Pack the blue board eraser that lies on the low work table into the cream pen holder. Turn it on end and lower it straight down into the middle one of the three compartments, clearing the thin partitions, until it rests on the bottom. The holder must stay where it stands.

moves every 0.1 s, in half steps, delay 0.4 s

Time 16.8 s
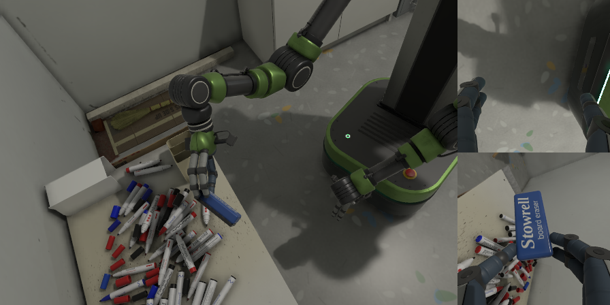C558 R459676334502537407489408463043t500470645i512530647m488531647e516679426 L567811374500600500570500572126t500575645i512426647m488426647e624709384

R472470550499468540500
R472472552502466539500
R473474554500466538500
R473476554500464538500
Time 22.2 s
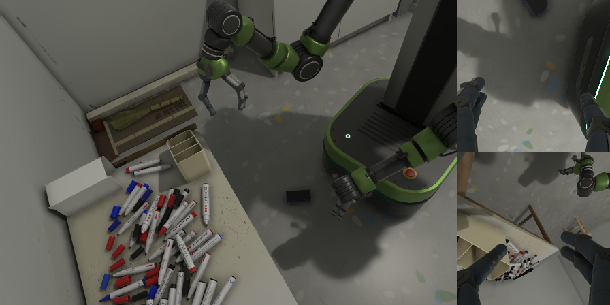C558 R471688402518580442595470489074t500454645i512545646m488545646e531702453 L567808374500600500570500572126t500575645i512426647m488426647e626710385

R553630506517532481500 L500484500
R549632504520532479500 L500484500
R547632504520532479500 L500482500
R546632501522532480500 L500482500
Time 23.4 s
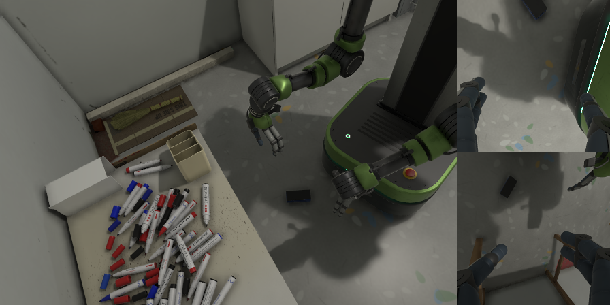C558 R497752405519590462558458430074t500454645i512545646m488545646e564713464 L566800374500600500570500572126t500575645i512426647m488426647e630711386

R534586499534530480500 L500488500
R532580500534530482500 L500490500
R532572500536530483500 L502490501
R532566500536530483500
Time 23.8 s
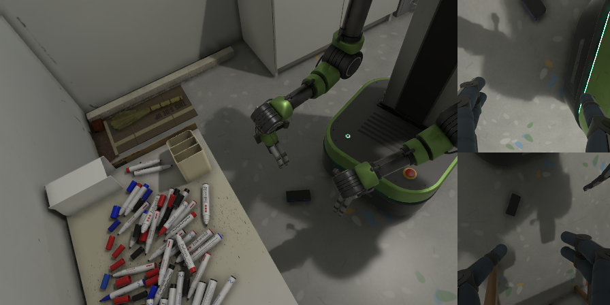C558 R503771405525593473539465415074t500454645i512545646m488545646e562713461 L567798374500600500570500572126t500575645i512426647m488426647e631711386

R530556500535526485500 L500494500
R525546500530522487500 L500496500
R518532502522516491500
hold
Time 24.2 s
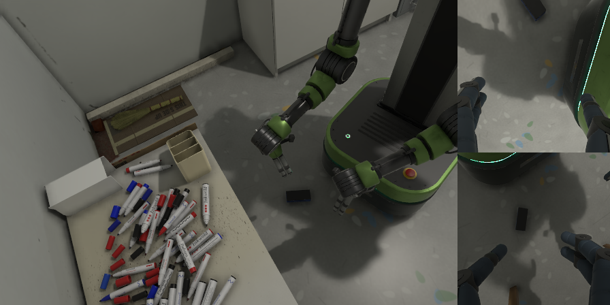C558 R509785405532594486520479404074t500454645i512545646m488545646e556711454 L567796374500600500570500572126t500575645i512426647m488426647e631711387

hold
hold
hold
hold
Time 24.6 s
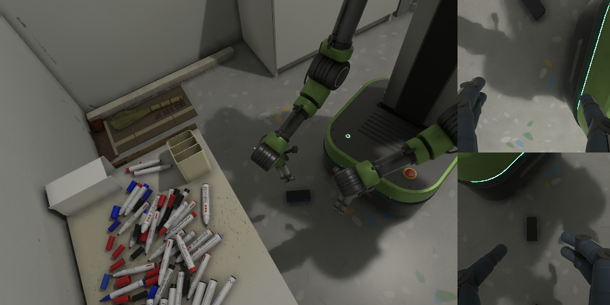C558 R513793405538592498505496400074t500454645i512545646m488545646e549707445 L567796374500600500570500572126t500575645i512426647m488426647e632711387

hold
R500498500
R498498499
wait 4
R502502501 L500502500
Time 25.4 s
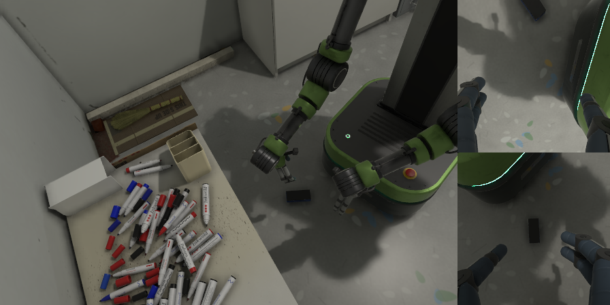C558 R514794405539592500504498400074t500454645i512545646m488545646e547706444 L567796374500600500570500572126t500575645i512426647m488426647e632711387

R502510501e500510500 L500510500e498512499
R502522501e500524500 L500522500e500524500
R500534500e500538500 L502534501e500538500
R500546500e498546499 L502546501e500548500
R500558500e495550496 L502558501e496552499
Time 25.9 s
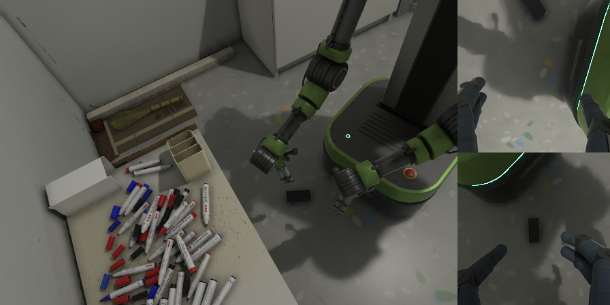C558 R513794405539592499504498400074t500454645i512545646m488545646e547706444 L567796374500600500570500572126t500575645i512426647m488426647e632711387

R500566500e494552494 L500566500e494554498
R500564500e495554496 L500564500e494556498
R500562500e497554497 L500562500e496556499
R500554500e500556500 L500556500e498556499
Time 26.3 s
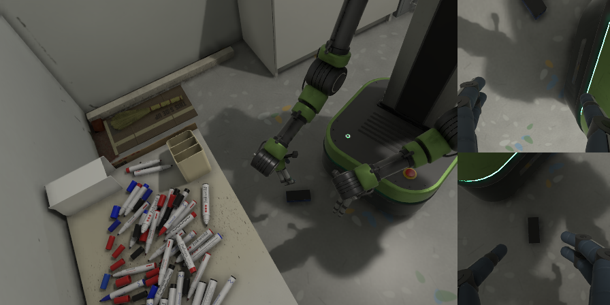C558 R513800405539592500504498400074t500454645i512545646m488545646e547711444 L567802374500600500570500572126t500575645i512426647m488426647e632716387

R500554500e500556500 L500554500e498556499
R500554500e500556500 L500554500e500556500
R502556501e498556499 L500556500e498556499
R502554501e500556500 L500554500e500556500
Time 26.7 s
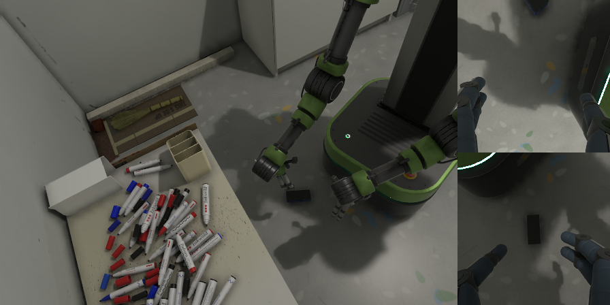C558 R513811405539592500504498400074t500454645i512545646m488545646e546720443 L567813374500600500570500572126t500575645i512426647m488426647e631725387

R500554500e500556500 L500554500e500556500
R500554500e500556500 L500554500e500556500
R500556500e498556499 L502556501e500556500
R500556500e498556499 L502556501e498556499
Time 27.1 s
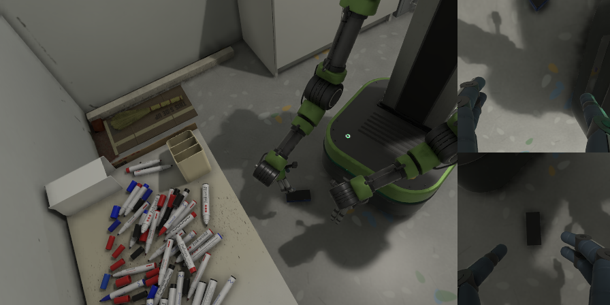C558 R514820405539592499504498400074t500454645i512545646m488545646e546729443 L567822374500600500570500572126t500575645i512426647m488426647e631734387

R500554500e500556500 L502556501e500556500
R500552500e500556500 L500554500e500556500
R500552500e500556500 L500554500e500556500
R502554501e500556500 L500554500e498556499
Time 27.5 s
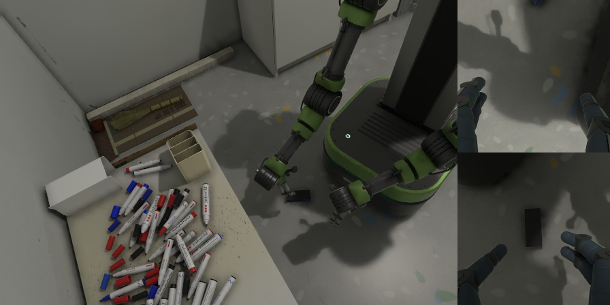C558 R513830405539592499504498400074t500454645i512545646m488545646e547738443 L567831374500600500570500572126t500575645i512426647m488426647e631744387

R502554501e500556500 L500554500e500556500
R500554500e500556500 L500552500e500556500
R500548500e501558503 L500548500e502556501
R500540500e504556506 L500540500e504554501
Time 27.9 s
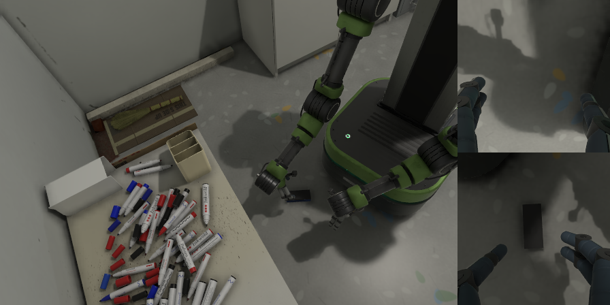C558 R513838405539592499504498400074t500454645i512545646m488545646e547747443 L567840374500600500570500572126t500575645i512426647m488426647e631753387

R500528500e505542504 L500530500e502540501
hold
hold
hold
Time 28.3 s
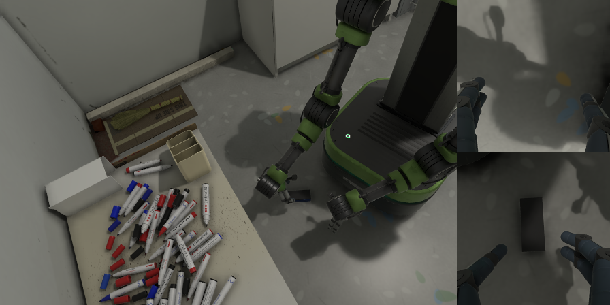C558 R514847405539592500504498400074t500454645i512545646m488545646e547756443 L567848374500600500570500572126t500575645i512426647m488426647e631762387

hold
R501518503t500505500i500495500m500495500
R503534503
R503548503t500505500i500495500m500495500
R501550503t500501500i500499500m500499500
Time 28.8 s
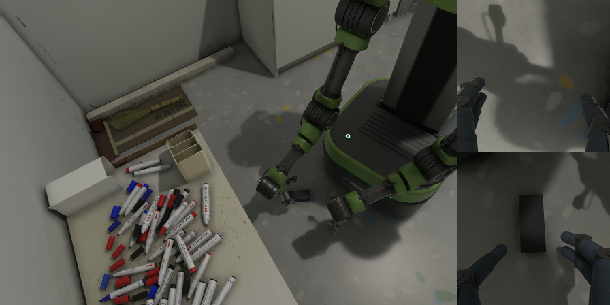C558 R513850405539592499504498400074t500454645i512545646m488545646e547762444 L567851374500600500570500572126t500575645i512426647m488426647e632767387

R502546501t500505500i500496500m500496500
R500536500t500502500i500498500m500498500
R500522500t500507499i500495500m500495500
Rt500499500i500499500m500499500
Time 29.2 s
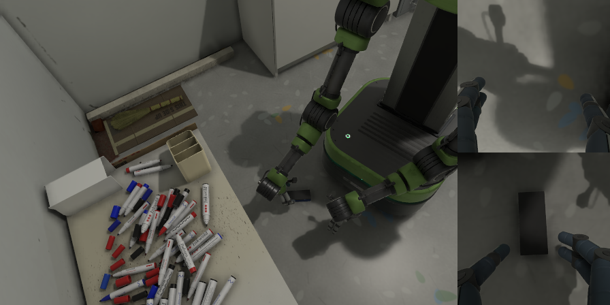C558 R514854406539592500504498400065t500458645i512541646m488541646e546761442 L567851374500600500570500572126t500575645i512426647m488426647e632767387

Rt500499500
R500500500i500501500m500501500
hold
hold
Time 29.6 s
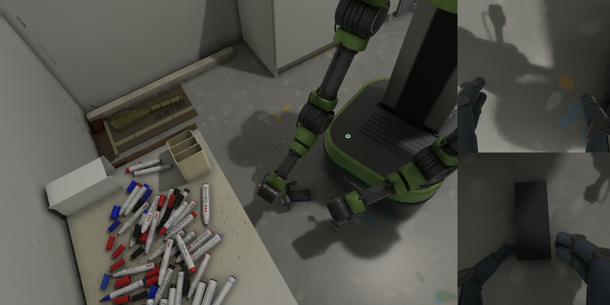C558 R514861406539592500504498400059t500462645i512538646m488538646e541757437 L567851374500600500570500572126t500575645i512426647m488426647e632767387

Rt500505500i500495500m500495500
hold
Rt500505500i500495500
Rt500505500i500495500m500495500
Rt500505500i500495500m500495500
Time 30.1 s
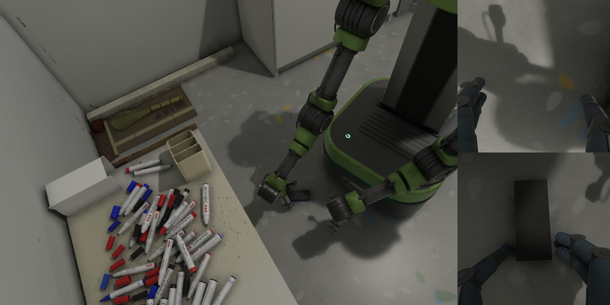C558 R514861406539592500504498400059t500461645i512538646m488538646e541757437 L567851374500600500570500572126t500575645i512426647m488426647e632767387

Rt500505500i500495500m500495500
Rt500499500i500500501m500495500
Rt500504499i500497499m500498499
Rt500508498i500494499m500495499
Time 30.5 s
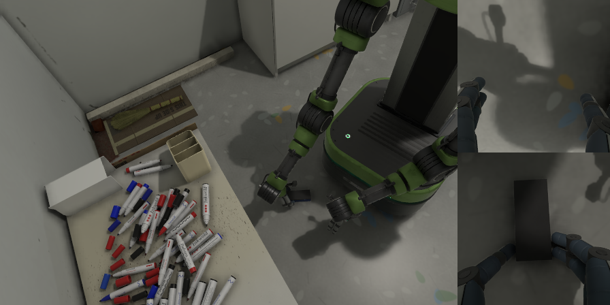C558 R514861406539592499504498400047t500467645i512532647m488532646e541757437 L567851374500600500570500572126t500575645i512426647m488426647e632767387

Rt500513497i500491498m500493498
R500490500i500492498
R500474500i500491498m500491498
R497458501
R497444501
R497448501
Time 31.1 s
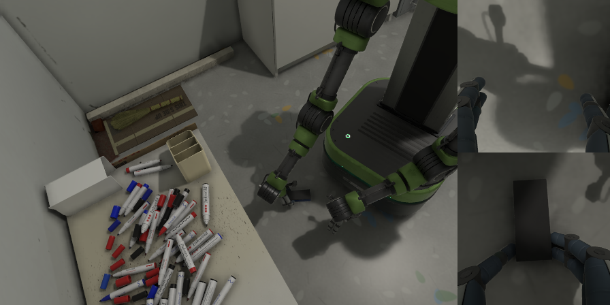C558 R514861406539592499504498400044t500469645i512530647m488530646e541757437 L567851374500600500570500572126t500575645i512426647m488426647e632767387

R499464502
hold
hold
hold
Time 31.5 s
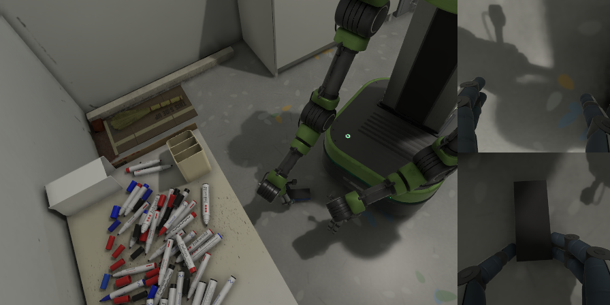C558 R513856406539592499504498400043t500470645i512530647m488530646e544760441 L567851374500600500570500572126t500575645i512426647m488426647e632767387

R500498500
hold
hold
hold
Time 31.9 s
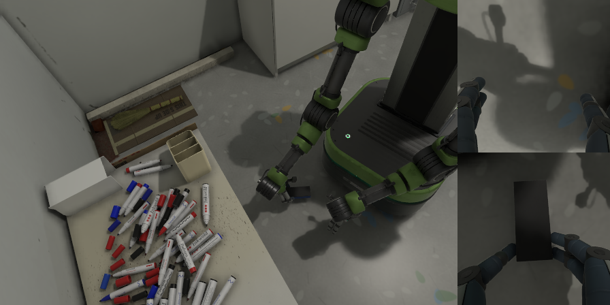C558 R513852406539592499504498400043t500470645i512530647m488530646e547761443 L567851374500600500570500572126t500575645i512426647m488426647e632767387

R499500497
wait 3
R494486498495496502500
R488474498487492502500
R482460496480486504500
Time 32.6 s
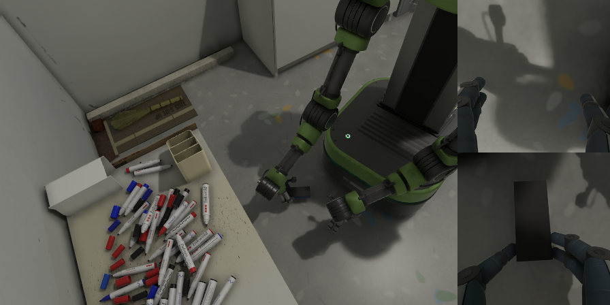C558 R513852406539592500504498400043t500470645i512530647m488530646e546761443 L567851374500600500570500572126t500575645i512426647m488426647e632767387

R479452495473482504500
R475440493466480505500
R471430492462476506500
R469422491460474505500
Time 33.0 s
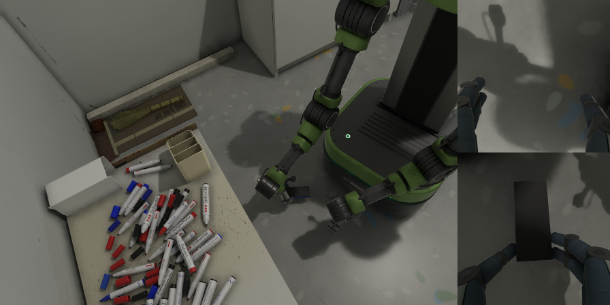C558 R512850405538592497506494400043t500470645i512530647m488530646e547762444 L567851374500600500570500572126t500575645i512426647m488426647e632767387

R469418491459474507500
R469416491458474507500
R470416494457474508500
R471412492457474508500
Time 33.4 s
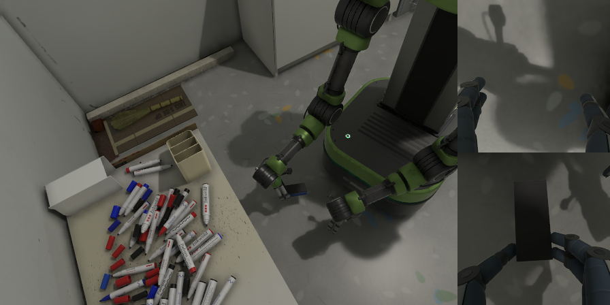C558 R508840404537592484518476405043t500470645i512530647m488530646e552765451 L567851374500600500570500572126t500575645i512426647m488426647e632767387

R471410492457474508500
R471408492457474508500
R472406495457474508500
R472402495456476510500
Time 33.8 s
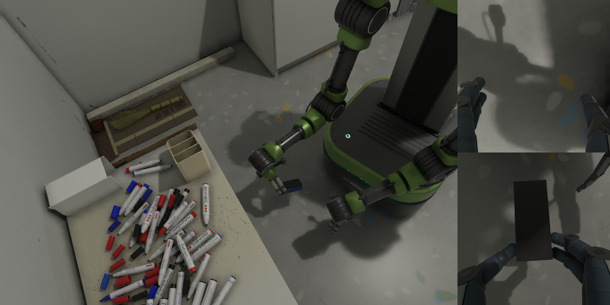C558 R503827402537587468533456416043t500470645i512530647m488530646e556767457 L567851374500600500570500572126t500575645i512426647m488426647e632767387

R472398495456476510500
R472396495456476510500
R472392495456476510500
R472386495456478510500
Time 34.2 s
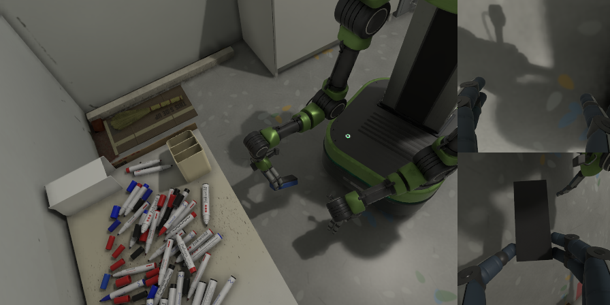C558 R498812400538580454547440435043t500470645i512530647m488530646e557768460 L567851374500600500570500572126t500575645i512426647m488426647e631767387

R474382495456478512500
R474376495456480512500
R474370495455480514500
R473364497455482514500
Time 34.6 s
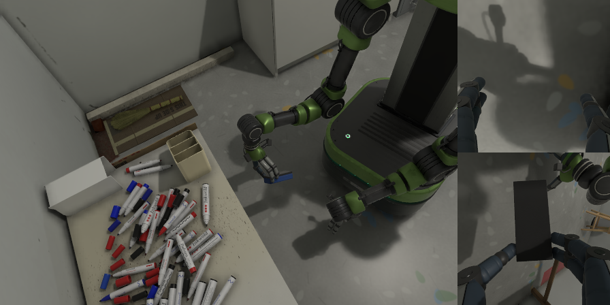C558 R493795399541569441558430458043t500470645i512530647m488530646e556767461 L567851374500600500570500572126t500575645i512426647m488426647e631767387

R475362498457482515500
R475360498459484514500
R475358498463486515500
R477358499465488515500
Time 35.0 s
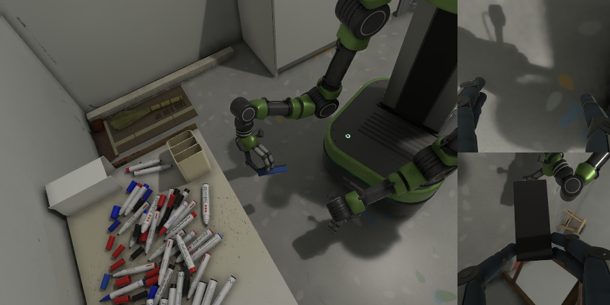C558 R489774398544556430567427483043t500470645i512530647m488530646e551766462 L567851374500600500570500572126t500575645i512426647m488426647e631767387

R478358497469490517500
R477358499471492516500
R478356497475494517500
R477356499477496517500
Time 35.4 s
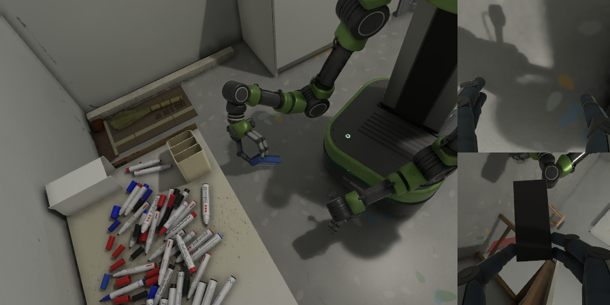C558 R485751398546544423573432505043t500470645i512530647m488530646e542764461 L567851374500600500570500572126t500575645i512426647m488426647e631767387

R477356499481496519500
R475356498485498520500
R473356497487498521500
R470356496490500522500
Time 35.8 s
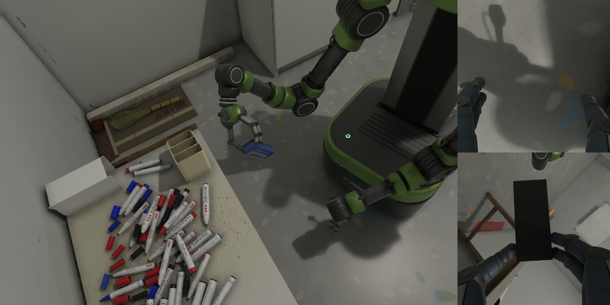C558 R481728397546536419579441518043t500470645i512530647m488530646e531759460 L567851374500600500570500572126t500575645i512426647m488426647e632767387

R468358495492500523500
R463358491496502524500
R459360490499500527500
R448364486500498530500
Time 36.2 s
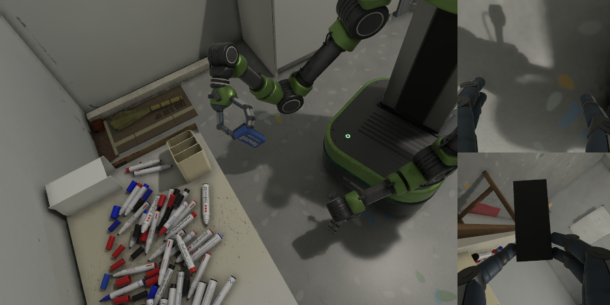C558 R476705397543534416585452524043t500470645i512530647m488530646e517750458 L567851374500600500570500572126t500575645i512426647m488426647e632767387

R438370483502496532500
R421386477502492532500
R406404472499486534500
R392434465495480532500
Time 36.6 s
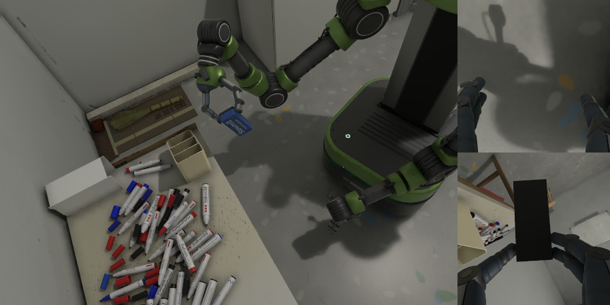C558 R470683395538538416590465525043t500470645i512530647m488530646e503735455 L567851374500600500570500572126t500575645i512426647m488426647e632767387

R383464460490476530500
R387494459485476525500
R399514463483476519500
R417524469483480513500
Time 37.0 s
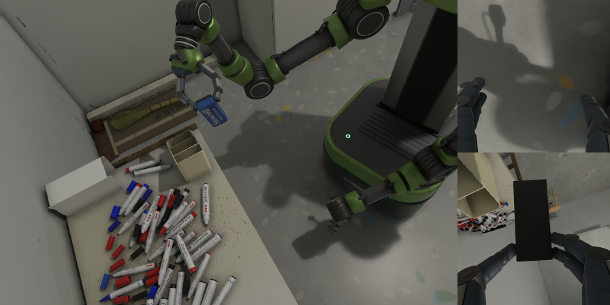C558 R456665392535545418593481530043t500470645i512530647m488530646e491716452 L567851374500600500570500572126t500575645i512426647m488426647e632767387

R436526476486484510500
R461518484489492507500
hold
hold
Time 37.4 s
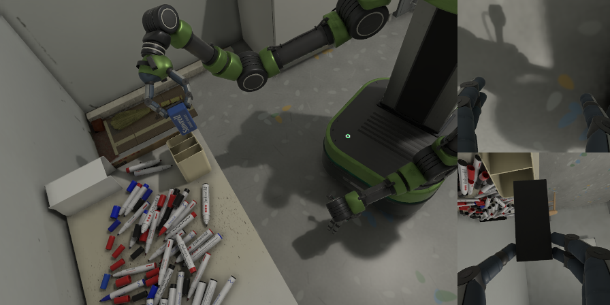C558 R438663386541545421590496544043t500470645i512530647m488530646e486704451 L567851374500600500570500572126t500575645i512426647m488426647e632767387

hold
hold
hold
hold
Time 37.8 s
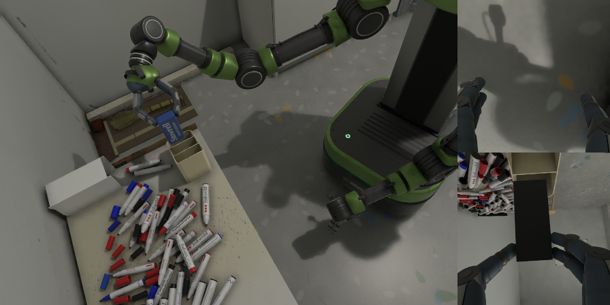C558 R432666383544542420587502549043t500470645i512530647m488530646e485700451 L567851374500600500570500572126t500575645i512426647m488426647e632767387

R504498499
hold
R506496500
R504496501
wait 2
R499510502500498500500
R499526502
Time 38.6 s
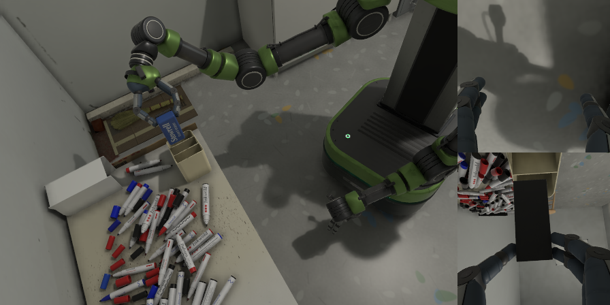C558 R432666383544541420587502549043t500470645i512530647m488530646e485701451 L567851374500600500570500572126t500575645i512426647m488426647e632767387

R497542503499498497500
R497550503
R499558502
R500564500
R502568501
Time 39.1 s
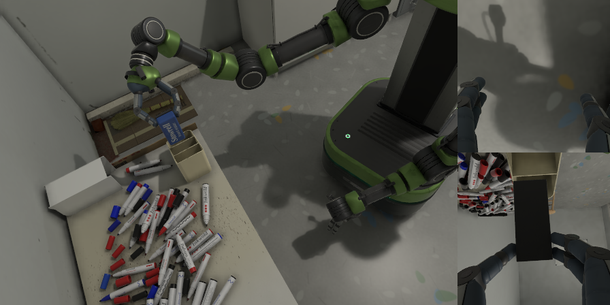C558 R432668383544541420587502549043t500470645i512530647m488530646e486702451 L567851374500600500570500572126t500575645i512426647m488426647e632767387

R502570501498500499500
R501570503
R501568503496500499500
R501562503496500499500
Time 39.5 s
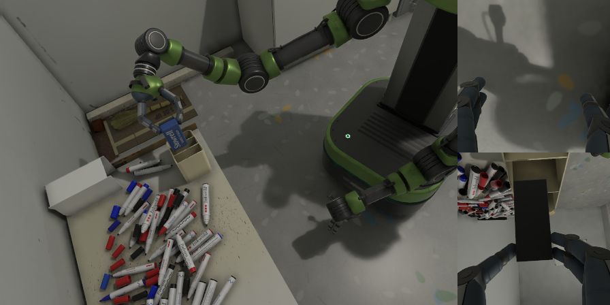C558 R431677384545540420587501550043t500470645i512530647m488530646e487708452 L567851374500600500570500572126t500575645i512426647m488426647e632767387

R501556503496500499500
R501546503
R501538503498500499500
R502530501
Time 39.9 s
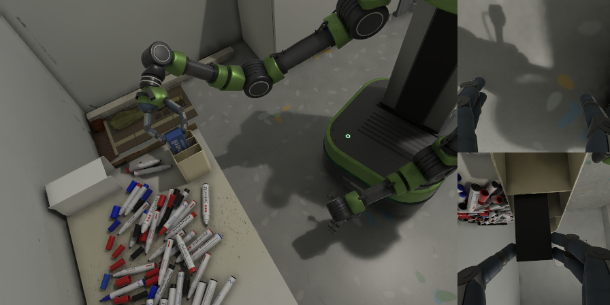C558 R431689384545539420587502550043t500470645i512530647m488530646e491715453 L567851374500600500570500572126t500575645i512426647m488426647e632767387

R502522501
hold
R502504501
hold
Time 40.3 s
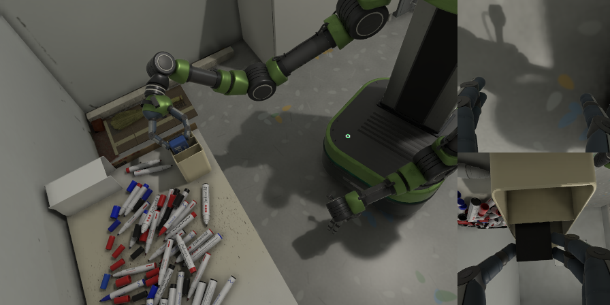C558 R431697384546538419587502550043t500470645i512530647m488530646e493721454 L567851374500600500570500572126t500575645i512426647m488426647e632767387

hold
hold
Rt500505499i500496499m500495499
Rt500499500i500499500m500499500
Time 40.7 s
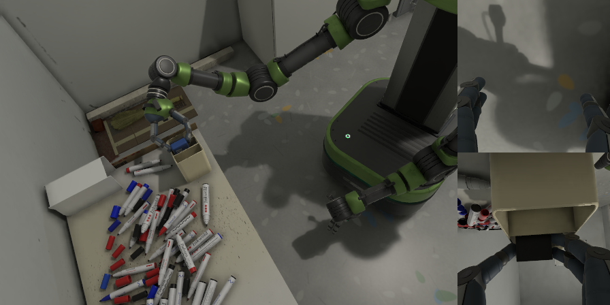C558 R431700384546537419587502550043t500470645i512530647m488530646e494722454 L567851374500600500570500572126t500575645i512426647m488426647e632767387

Rt500498500i500502500m500502500
Rt500497500i500503500m500503500
Rt500497500i500504500m500504500
Rt500498500
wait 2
R503488499t500499500
R503472499
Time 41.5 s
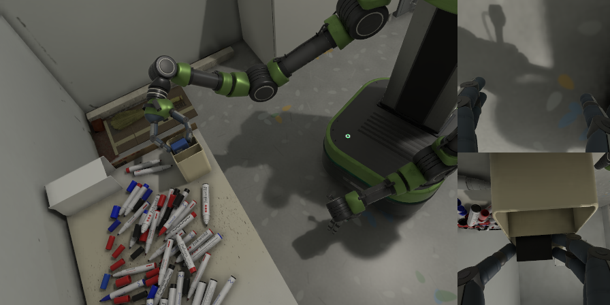C558 R431700384546537419587502550049t500467645i512533647m488533646e494723454 L567851374500600500570500572126t500575645i512426647m488426647e632767387

R502450501
R503430503
R503414510
R508406520
R511408529
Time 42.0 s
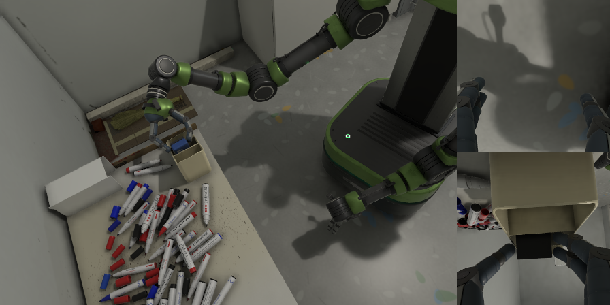C558 R431699384546537419587502550052t500465645i512535647m488534646e494722454 L567851374500600500570500572126t500575645i512426647m488426647e632767387

R514422541
R513446536
R510468527
hold
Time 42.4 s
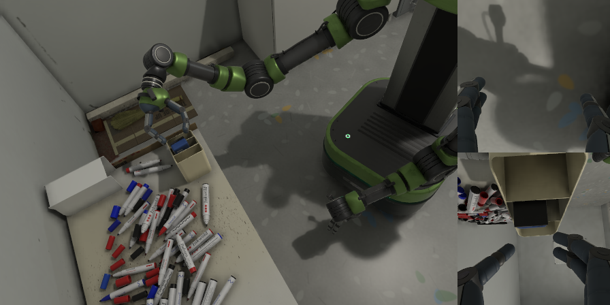C558 R431687386546537419587502550052t500465645i512535647m488534646e490716454 L567851374500600500570500572126t500575645i512426647m488426647e632767387

hold
hold
hold
hold
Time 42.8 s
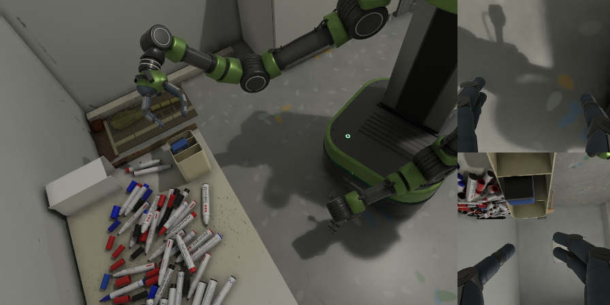C558 R433677391545537419587502549052t500465645i512535647m488534646e488712456 L567851374500600500570500572126t500575645i512426647m488426647e632767387

hold
hold
hold
hold
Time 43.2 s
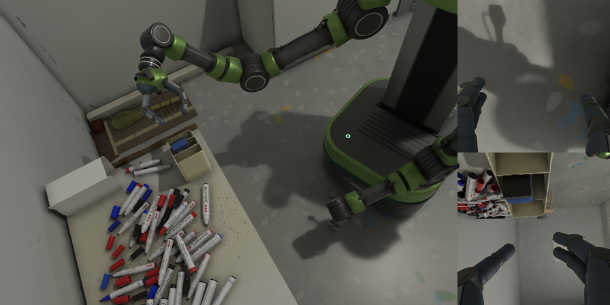C558 R433677392546537419587502550052t500465645i512535647m488534646e488711456 L567851374500600500570500572126t500575645i512426647m488426647e632767387

hold
hold
hold
hold
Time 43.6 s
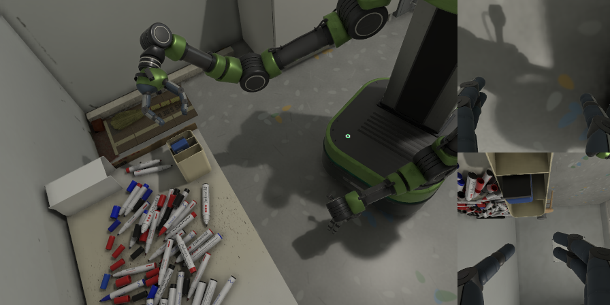C558 R433677392546537419587502550052t500465645i512535647m488534646e488711456 L567851374500600500570500572126t500575645i512426647m488426647e632767387

done
